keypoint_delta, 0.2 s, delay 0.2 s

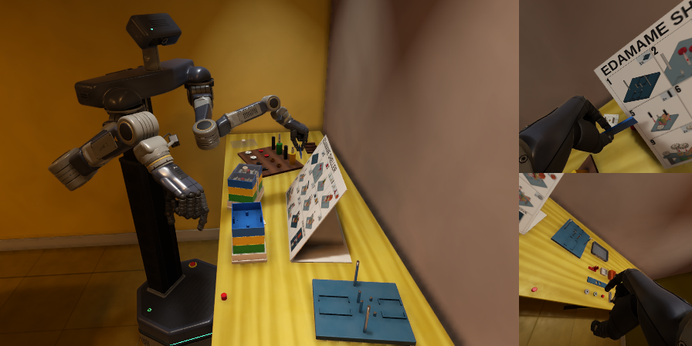R -178 459 645, -8 97 -22, 95 1 -32, 39, tips 15 9 124, 15 84 125, 6 43 74, -10 40 66, -22 39 60. L 166 587 1361, 8 100 0, -99 8 -7, 0, tips 15 -38 124, 16 -52 126, 6 -45 65, -10 -42 57, -22 -41 52. Base. Camera 795, -1 46 89, 100 2 0

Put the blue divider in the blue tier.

R500500500504500499496500502t500499500i500499500m500500500r500500500l500500500 L466488419499501499498501487t501493498i501508497m500500501r500501500l500500501 B500500500
